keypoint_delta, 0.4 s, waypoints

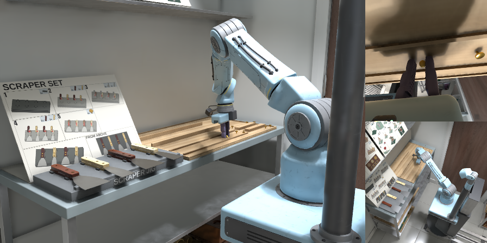R 176 340 1413, 7 100 -5, 58 0 81, 18. Base. Camera 363, 0 20 98, 100 0 0

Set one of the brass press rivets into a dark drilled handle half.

R500501499509500516488500486 B500500500
